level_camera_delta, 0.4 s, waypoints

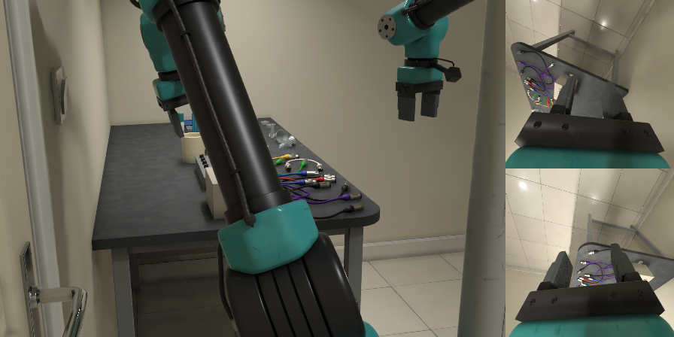R 360 241 1300, 0 100 0, -82 0 -58, 64. L -124 231 1158, 21 97 15, -92 25 -32, 45. Camera 535, 0 27 96, 100 2 0

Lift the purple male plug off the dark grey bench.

R437553539501445500482 L546564571524487467500
